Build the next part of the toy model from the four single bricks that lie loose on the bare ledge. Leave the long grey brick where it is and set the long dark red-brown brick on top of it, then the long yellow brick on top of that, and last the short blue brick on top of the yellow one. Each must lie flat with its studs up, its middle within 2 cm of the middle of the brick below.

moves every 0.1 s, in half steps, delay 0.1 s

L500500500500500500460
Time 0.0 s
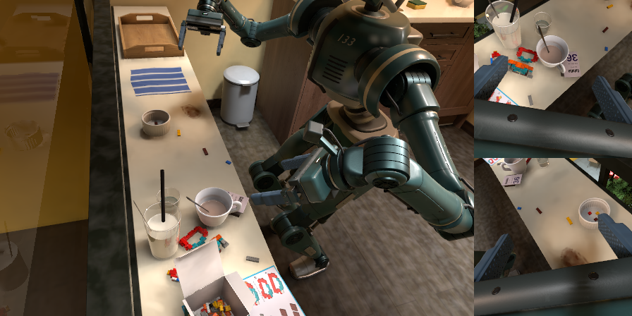C542 R483613491490556418401500512110e529628578 L528612356436566539555503584110e624619349

L496504513499496498460
L489512535500492496460
L481522559501486493460
L475528575500480491463
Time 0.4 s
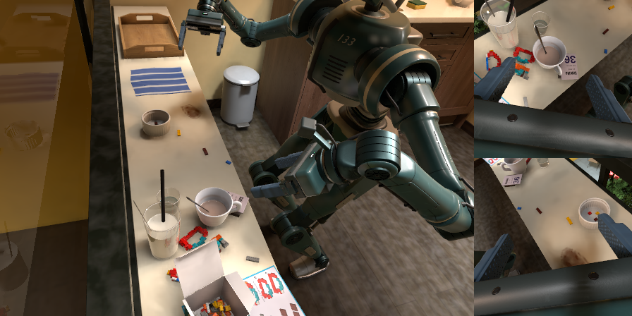C542 R483613491490556418401500512110e529628578 L527614362436568536551502586088e624619349

L472530586499476489500
L471532589501474488500e476464483
L471534589500472487500e439496491
L471532589500470487500e403538507
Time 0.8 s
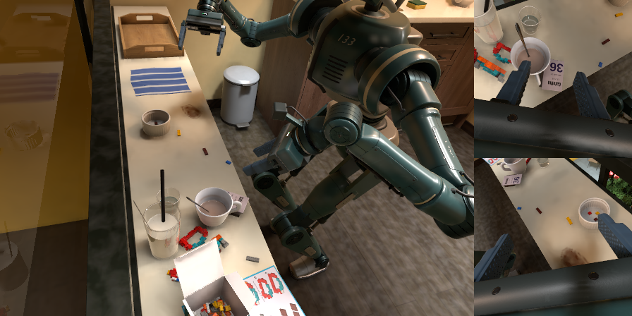C542 R483613491490556418401500512110e529628578 L520621380437574524534498594055e621613346

L470530591500470487500e381556522
L470532591500470487500
L469532590500470487500
L471532589500470487500
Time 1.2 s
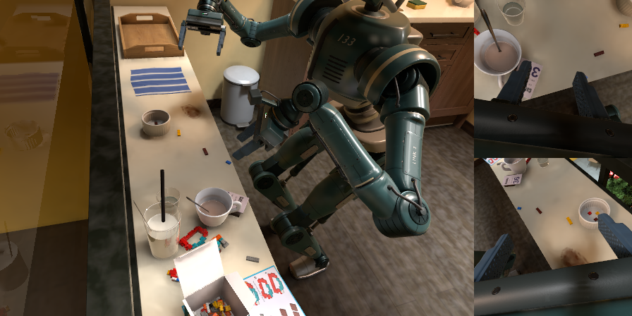C542 R483613491490556418401500512110e529628578 L513629400441580510511496599055e597623351

L470536587499470485500e385508556
L470540587499470485500e393480550
L468546583500470487500e405470548
L469552581502472486500e414470552
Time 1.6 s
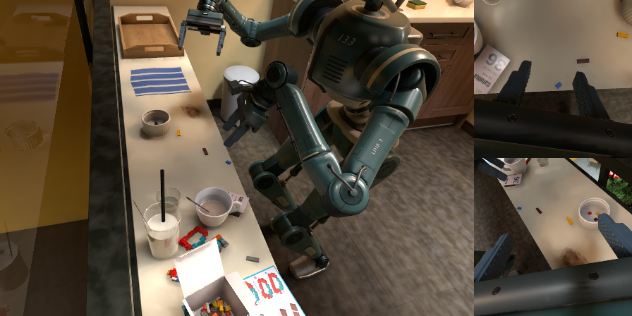C542 R483613491490556418401500512110e529628578 L506637419450586496487497599055e570626363

L470558574502474486500e425468551
L468564565501474488500e435468553
L471562553500478491500e451482549
L475554540500484491500
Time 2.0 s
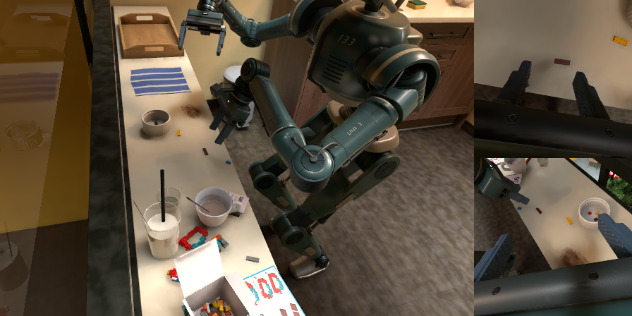C542 R483613491490556418401500512110e529628578 L499650434460590486467500594055e553619374

L485534523502490495500
L496514509
hold
hold
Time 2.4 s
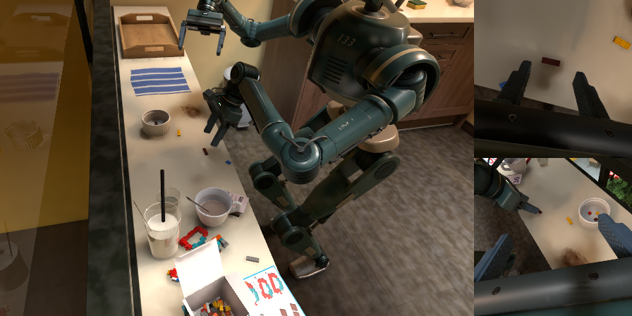C542 R483613491490556418401500512110e529628578 L496656438463592484461500592055e549620381

L497504499502502499490
L488516495
L478528489
L478536489
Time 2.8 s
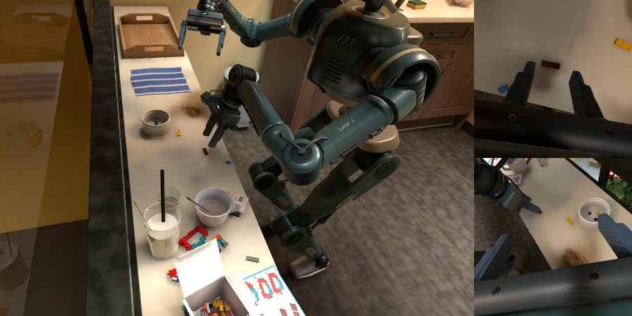C542 R483613491490556418401500512110e529628578 L494658437463592485462500592045e549620380

L485538492
L493532495
L499522498
L500512500
